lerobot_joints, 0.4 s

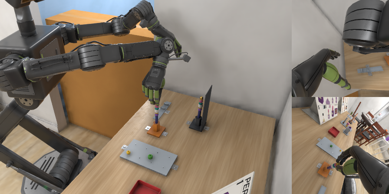R joints 103 -7 -117 32 -83 116 -42, 582 -109 941, 1 -1 -100, -30 -95 1, 6, tips 15 36 125, 24 58 126, 6 56 126, -10 40 66, -21 39 60. L joints 91 23 -61 82 56 -97 48, 597 108 1046, 0 0 -100, -100 0 0, 96, tips 15 12 123, 21 -106 124, 4 -106 125, -13 -107 122, -28 -104 102. Torso joints 324. Base. Camera 660 -936 1515, -12 82 -56, 99 14 -1
{"right_j1.pos": 103.1, "right_j2.pos": -7.5, "right_j3.pos": -116.9, "right_j4.pos": 32.1, "right_j5.pos": -83.5, "right_j6.pos": 115.6, "right_j7.pos": -41.6, "right_grip.pos": 6, "right_thumb_x.pos": 15.4, "right_thumb_y.pos": 35.9, "right_thumb_z.pos": 125.0, "right_index_x.pos": 24.0, "right_index_y.pos": 57.6, "right_index_z.pos": 126.3, "right_middle_x.pos": 6.4, "right_middle_y.pos": 56.1, "right_middle_z.pos": 125.9, "right_ring_x.pos": -9.8, "right_ring_y.pos": 40.1, "right_ring_z.pos": 65.8, "right_little_x.pos": -21.1, "right_little_y.pos": 38.8, "right_little_z.pos": 59.8, "left_j1.pos": 91.4, "left_j2.pos": 23.3, "left_j3.pos": -60.7, "left_j4.pos": 82.0, "left_j5.pos": 55.8, "left_j6.pos": -97.0, "left_j7.pos": 48.0, "left_grip.pos": 100, "left_thumb_x.pos": 15.1, "left_thumb_y.pos": 12.0, "left_thumb_z.pos": 123.1, "left_index_x.pos": 21.1, "left_index_y.pos": -105.7, "left_index_z.pos": 124.2, "left_middle_x.pos": 4.0, "left_middle_y.pos": -106.2, "left_middle_z.pos": 125.3, "left_ring_x.pos": -12.5, "left_ring_y.pos": -106.9, "left_ring_z.pos": 121.5, "left_little_x.pos": -28.1, "left_little_y.pos": -104.4, "left_little_z.pos": 102.2, "t1.pos": 323.9, "forward.pos": 0.0, "left.pos": 0.0, "turn_left.pos": 0.0}

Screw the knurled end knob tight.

{"right_j1.pos": 103.3, "right_j2.pos": -7.1, "right_j3.pos": -116.8, "right_j4.pos": 32.9, "right_j5.pos": -83.4, "right_j6.pos": 115.6, "right_j7.pos": -41.2, "right_grip.pos": 0, "right_thumb_x.pos": 15.6, "right_thumb_y.pos": 43.6, "right_thumb_z.pos": 122.9, "right_index_x.pos": 23.0, "right_index_y.pos": 50.8, "right_index_z.pos": 123.4, "right_middle_x.pos": 5.4, "right_middle_y.pos": 54.9, "right_middle_z.pos": 124.9, "right_ring_x.pos": -9.8, "right_ring_y.pos": 40.0, "right_ring_z.pos": 65.8, "right_little_x.pos": -20.9, "right_little_y.pos": 38.7, "right_little_z.pos": 59.8, "left_j1.pos": 91.4, "left_j2.pos": 23.3, "left_j3.pos": -60.7, "left_j4.pos": 82.0, "left_j5.pos": 55.8, "left_j6.pos": -97.0, "left_j7.pos": 48.0, "left_grip.pos": 100, "left_thumb_x.pos": 15.1, "left_thumb_y.pos": 12.0, "left_thumb_z.pos": 123.1, "left_index_x.pos": 21.1, "left_index_y.pos": -105.6, "left_index_z.pos": 124.2, "left_middle_x.pos": 4.0, "left_middle_y.pos": -106.2, "left_middle_z.pos": 125.3, "left_ring_x.pos": -12.5, "left_ring_y.pos": -106.9, "left_ring_z.pos": 121.5, "left_little_x.pos": -28.1, "left_little_y.pos": -104.4, "left_little_z.pos": 102.2, "t1.pos": 323.9, "forward.pos": 0.1, "left.pos": 0.0, "turn_left.pos": 0.0}
